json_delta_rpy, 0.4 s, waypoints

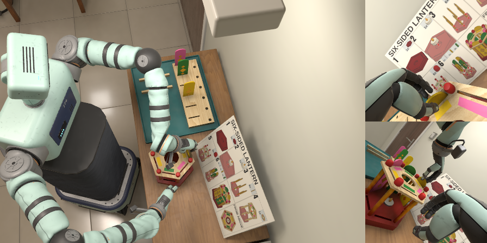R 517 -145 159, 9 32 -94, 39 86 32, 25, tips 13 21 104, 18 58 105, 3 59 105. L 547 38 180, -2 5 -100, -83 -55 -1, 19, tips 13 -24 105, 20 -55 105, 5 -55 105. Base. Camera 601 -368 1439, -7 38 -92, 97 23 2

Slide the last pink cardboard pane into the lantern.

{"right": {"position": {"x": -0.2, "y": 0.0, "z": -0.2}, "thumb": {"thumb_x": 0.3, "thumb_y": -0.1, "thumb_z": -0.2}, "index": {"index_x": 0.0, "index_y": 0.1, "index_z": 0.0}, "middle": {"middle_x": 0.0, "middle_y": 0.1, "middle_z": 0.0}}, "left": {"position": {"x": -0.4, "y": -0.2, "z": 6.1}, "rotation": {"roll": 0.1, "pitch": 0.5, "yaw": 0.0}, "thumb": {"thumb_x": 0.1, "thumb_y": -0.2, "thumb_z": 0.0}, "index": {"index_x": 0.0, "index_y": 0.3, "index_z": 0.0}, "middle": {"middle_x": 0.2, "middle_y": -0.9, "middle_z": 0.0}}, "base": {"forward": 0.0, "left": 0.3, "turn_left": 0.0}}
